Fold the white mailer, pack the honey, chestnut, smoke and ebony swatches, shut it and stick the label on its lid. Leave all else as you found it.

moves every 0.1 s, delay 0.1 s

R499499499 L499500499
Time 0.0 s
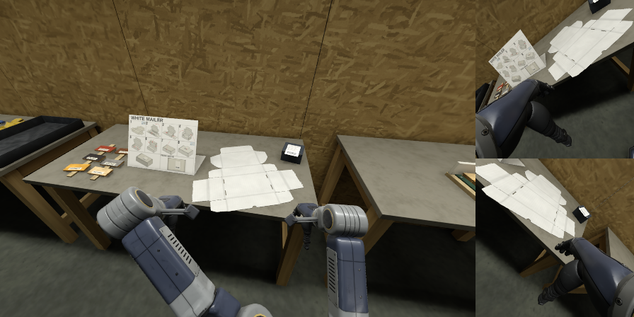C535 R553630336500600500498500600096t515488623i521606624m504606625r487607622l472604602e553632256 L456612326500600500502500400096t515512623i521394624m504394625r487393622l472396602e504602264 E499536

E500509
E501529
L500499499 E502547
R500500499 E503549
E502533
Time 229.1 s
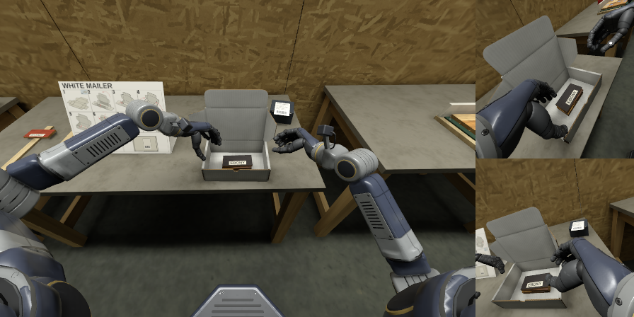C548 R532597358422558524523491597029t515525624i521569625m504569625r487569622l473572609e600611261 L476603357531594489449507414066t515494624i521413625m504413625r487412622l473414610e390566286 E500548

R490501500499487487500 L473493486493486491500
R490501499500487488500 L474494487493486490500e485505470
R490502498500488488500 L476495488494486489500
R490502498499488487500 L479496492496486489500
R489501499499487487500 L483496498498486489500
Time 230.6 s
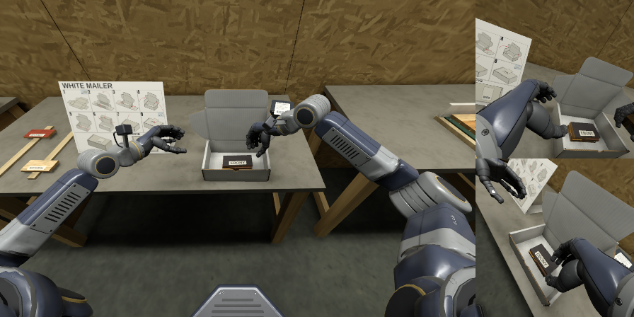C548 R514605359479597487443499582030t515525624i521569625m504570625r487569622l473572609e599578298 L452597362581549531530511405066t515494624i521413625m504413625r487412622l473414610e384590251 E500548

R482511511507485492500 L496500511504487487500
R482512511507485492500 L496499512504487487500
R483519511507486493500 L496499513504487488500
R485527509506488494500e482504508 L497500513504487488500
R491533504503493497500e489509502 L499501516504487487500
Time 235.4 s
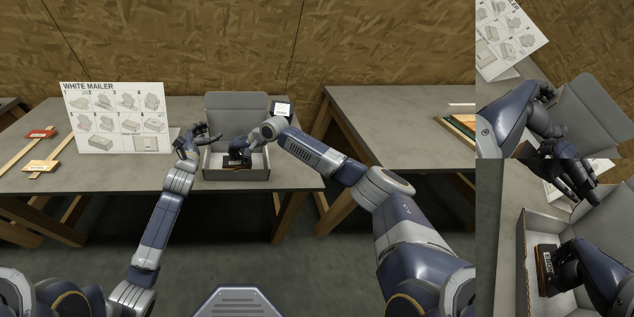C547 R501629370499600501418499557023t515530623i521567624m504568624r487569622l473572609e583584306 L479595375569509572572500431068t515494624i521411625m504410625r487412622l473412609e440628255 E500548

R503517497t500498501 L496500500
L476501496i500502501m500503500
Rt500497501 L463501497i500500501e491501488
L458500502i499499500m501500500e487499493
L467499504m500499500e489499497
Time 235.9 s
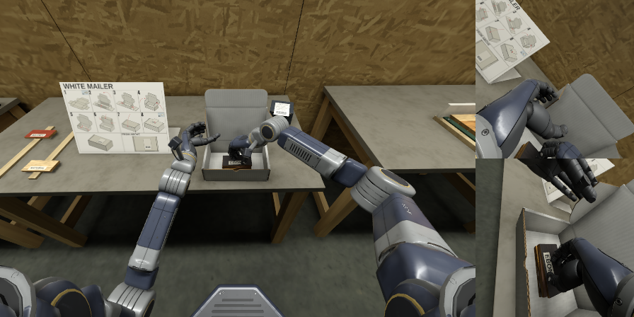C547 R501629370498600501418498557022t515530623i521567625m504568625r487569622l473572609e583584306 L472595374570509571572499430064t515494624i522414626m504414625r487412622l473413610e438628253 E500548

Rt500496502i500501501m500501501 L485500502i500499499m500498500e494499499
Li500499500
hold
Rt500496501
Rt500495501i500502500 L500501501
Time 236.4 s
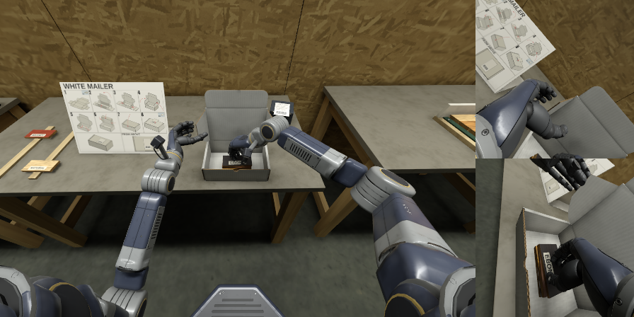C547 R501629370498600501418498557022t515530623i521567625m504568625r487569622l473572609e583584306 L464595375570509571571500430066t515494624i521413625m504413625r487412622l473413610e435628252 E500548

hold
L500502502
L499502502
Rt500497502i500501501
Rt500498501
hold
R503515497t500497501 Lt500496500i500503500m500503500r500503500l499499499
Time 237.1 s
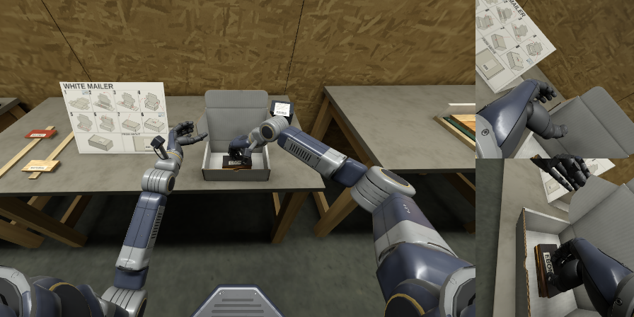C547 R501629370499600501418498557022t515530623i521567625m504568625r487569622l473572609e583584306 L464595375570509571571500430066t515494624i521413626m504413625r487412622l473413610e435628252 E500548

R503497497t500495501i500503500m500502500r500502500l499501500 Lt500489500i500511500m500511500r500511500l499508499
R502476498t500490502i500507501m500506501r500505500l499505500 Lt500492500i500503500m500502500r500506500l499503499
R502455498500501500500t500489501i500508500m500508500r500508500l500507500e505478507 Lt500498500i500501500m500502500r500501500l500498499
R506448494500503501500t500491500i500507500l500506500e509475505 L500497495500500501500t500501500i500501500m500501500r500503500l500500499
R519458489500508504500i500504500e521487493 L495493485498505503500t500489499i500509499m500506499l500504500
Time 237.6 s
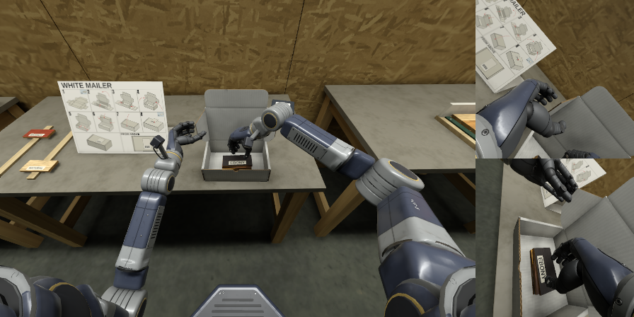C548 R502616368500600500419500558040t515520624i521575625m504575625r487576622l472578609e585578306 L464595374570509571571499430053t515486624i521418626m504418625r487418622l473415610e435627251 E500548

R532470485500513506500e532498481 L490488475496512506500t500498500i500502500m500502500r500502500l500501500
R539477483500515507500t500499500e536504474 L490486472495514509500t500495500i500502500m500502500r500502500l500502500
R540480483500516507500e534506471 L493486473496514511500t500502500m500502500
R539482483500516507500e531507469 L499486479500512513500t500501500m500502500
R539482483501516508500e528508467 L504487486503508515500
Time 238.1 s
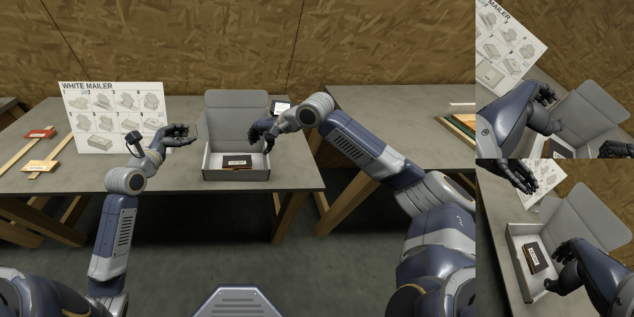C548 R521601360488599502437491577046t515516624i521577625m504577625r487578622l472580609e601577297 L460590362580525554555504417043t515481624i521423625m504423625r487423622l473421609e426626249 E500548

R540483490502514508500e523509468 L507488493506504516500
R540485500503511509500e517511470 L510488497508503516500
R534490518506505509500 L512489499509502515500
R527496535509498508500 L512490499509501515500
R523499543510495508500 L511491500509502515500
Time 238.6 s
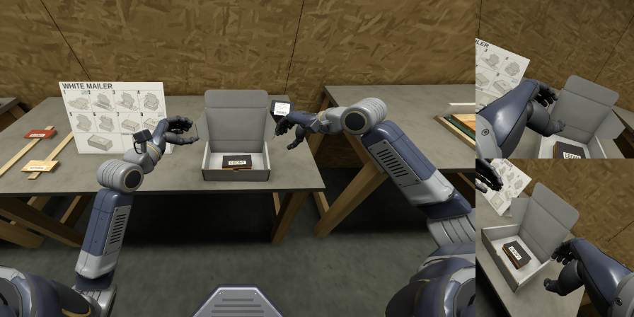C548 R540593364472595513455475586046t515516624i521577625m504577625r487578622l472580609e612583280 L465584359574542553544530415044t515482624i521423625m504423625r487423622l473421609e419623253 E500548

R522499544510495508500 L511491500509502515500
R522498543511495508500 L511490499509501515500
R521498540511495507500e486504516 L512490499509501515500
R514500525507497504500 L512490499509501515500
R505500508 L512490499509501515500e491491513
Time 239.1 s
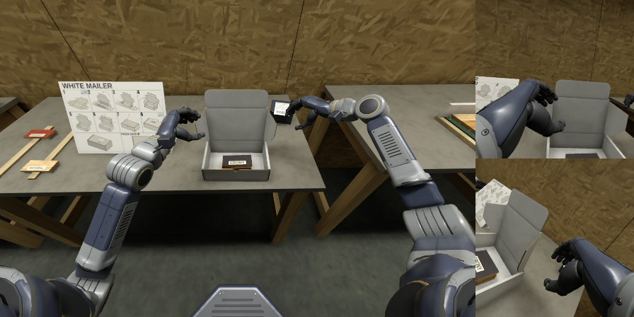C548 R552592387456586526453453575046t515516624i521577625m504577625r487578622l472580609e606588285 L471579360561553559529555422044t515482624i521423625m504423625r487423622l473421609e416620258 E500548

L512490499509501515500e491490513
R499499498 L512491499509501515500e495492514
L513492502509501515500e498493517
L515492505509499515500e501493519
L519491510509496514500e510494524
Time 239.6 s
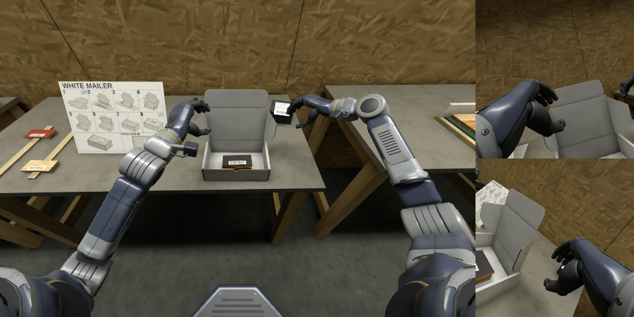C548 R552592388456586527453452574046t515516624i521577625m504577625r487578622l472580609e605588286 L477574361545558568508573432044t515482624i521423625m504423625r487423622l473421609e412615266 E500548

L524492514509494513500e518495529
L528493520509492512500
L530493525509489510500
L531494528510488510500
L530495531509489509500e531486531
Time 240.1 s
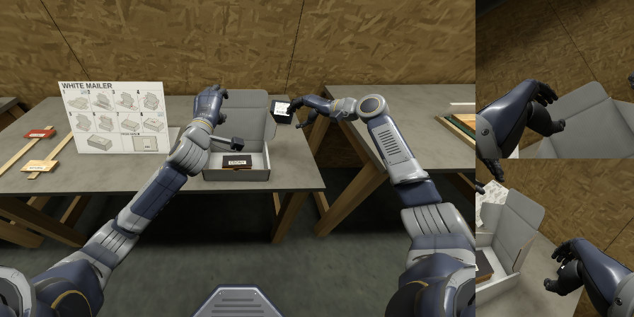C548 R552592388456586527453453574046t515516624i521577625m504577625r487578622l472580609e605588286 L491570373520553582499584446044t515482624i521423625m504423625r487423622l473421609e423612282 E500548

L521497537507492506500e522482528
L510499541504496503500
L502501528502498501500
L499500509
hold
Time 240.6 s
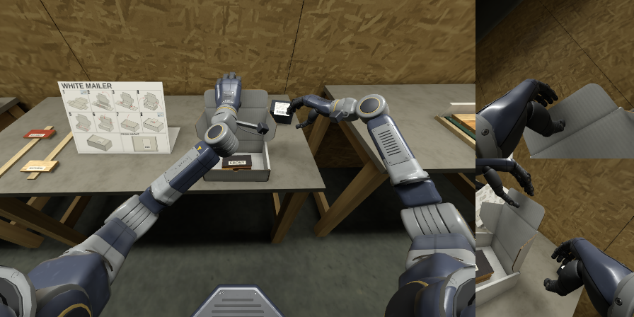C548 R552593388456586527453453574046t515516624i521577625m504577625r487578622l472580609e605588285 L499569391506547588497588453044t515482624i521423625m504423625r487423622l473421609e434604295 E500548

L498499498
hold
hold
R499499499 L498500499
R498497498 L498499498
hold
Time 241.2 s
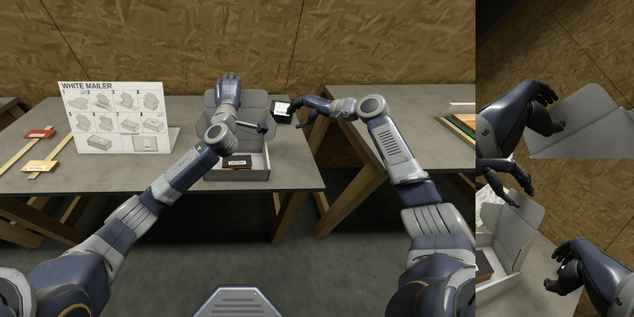C548 R552592388456586527453453574046t515516624i521577625m504577625r487578622l472580609e605588286 L499569391507547588497588453044t515482624i521423625m504423625r487423622l473421609e434604295 E500548

L498499498
hold
hold
L499509498502501500500t500501500i500499500m500499500r500499500l500499500
L499517496505501500500
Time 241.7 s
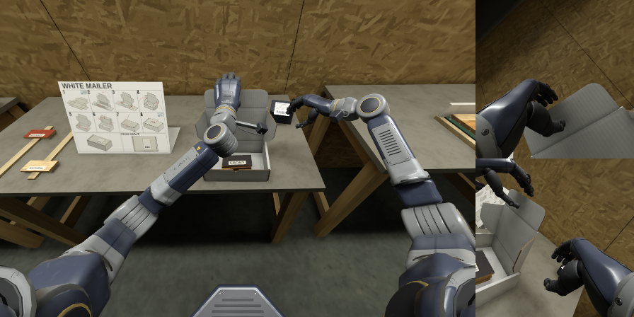C548 R552592388456586527453453574046t515516624i521577625m504577625r487578622l472580609e605588286 L498569391507547588497588454044t515482624i521423625m504423625r487423622l473421609e434604295 E500548

L499516491510500499500
L499511486516500498500e500519478
L499511485518500498500
L499514487517500498500i500502500
L499517488515500498500
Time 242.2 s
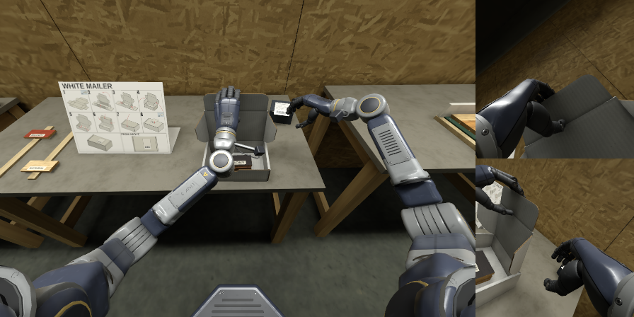C548 R552592388456586527453452574046t515516624i521577625m504577625r487578622l472580609e605588286 L498576385507523597498597477047t515483624i521420625m504423625r487422622l473416609e434614285 E500548

L499519488513501499500i500505500l499506501
L499521485507501499500t500499500i500502500l500505501
L499523483t500495500i500505500m500501500r500501500l500505501
L499525482t501490499i500509500m500503500
L499526483t501486498i499514500m500505499r500502500l500507502
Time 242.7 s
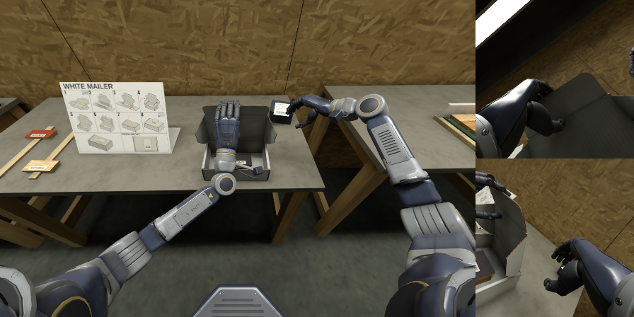C547 R552592389456586527453452574046t515516624i521577625m504577625r487578622l472580609e605588287 L498581376508506599498600494048t515480624i521413625m504421625r487418622l473410608e432618278 E500548

L499521482t501490498i499512499r500502499
L499516480498500499500t499510501i500504500m500499500r500502500l499506501
L499516482494500500500m500499500
L498517487489500501500i500502500l499505500
L498516497485500501500m500502500l500505500
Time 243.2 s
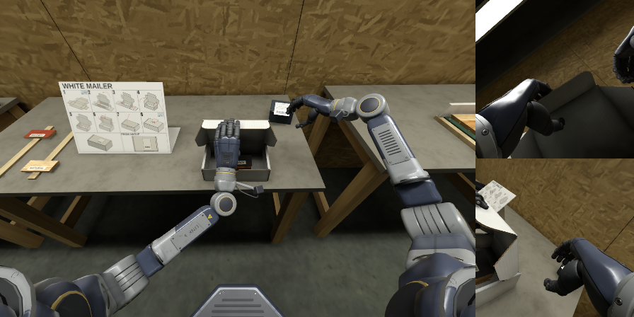C548 R552592388456586527453452574046t515516624i521577625m504577625r487578622l472580609e605588287 L498591366508513599498599487046t515481624i521420626m504420625r487420622l472419609e432624265 E500548

L498515507482499501500i500505500m500504500l500502500
L498513514481499501500i500506500m500505500r500503499l500499500
L499511517481500501500i500506500m500506500l500498500
L499508511488501501500i500506499m500509499
L499502504495500500500m500511498
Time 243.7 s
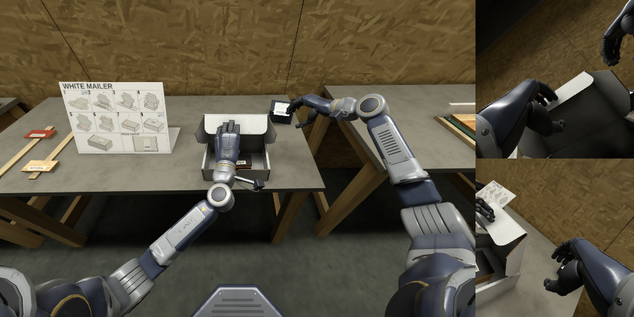C548 R552592389456586527453452574046t515516624i521577625m504577625r487578622l472580609e605588287 L498598370508542591496591458048t515484624i521424626m504417626r487423621l472421609e435625263 E500548

L498488498495499500500i500499500m500510498r500499500
L499474495495500500500i500496500m500508498e496493518
L499468497499500500500m500505499
L498467501504501499500i500498500
L492468500501504499500m500500501
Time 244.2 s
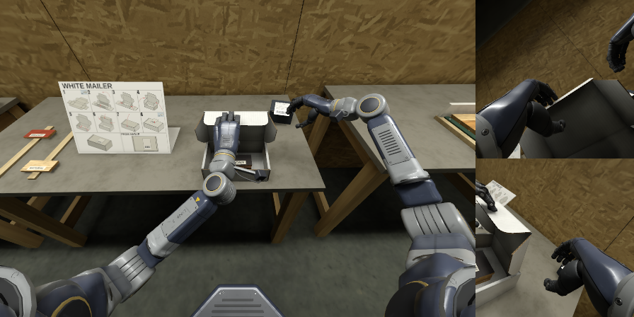C548 R552592388456586527453453574046t515516624i521577625m504577625r487578622l472580609e605588286 L498587369507545589496589455043t515484624i521423625m504428624r487422621l472420609e435623270 E500548

L485471495495507499500m500496501
L480477490490510498500m500495501e475487510
L478483486487512498500
L478486485486512499500
L479488486485512499500m500499500
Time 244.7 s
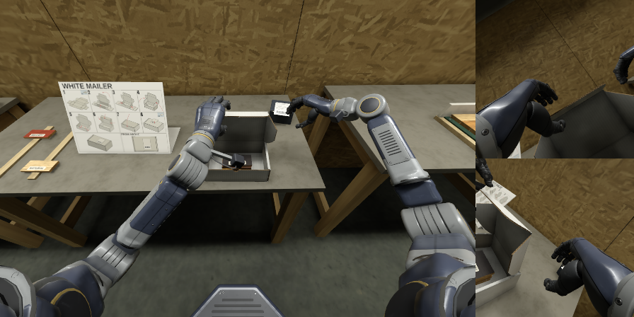C548 R552592388456586527453452574046t515516624i521577625m504577625r487578622l472580609e605588286 L490575364523557579490582443046t515484624i521423625m504424625r487422621l472420609e424617275 E500548

L476493493485513499500
L472500501487513500500
L466509513489511500500
L462516524490510500500
L460519529491510501500
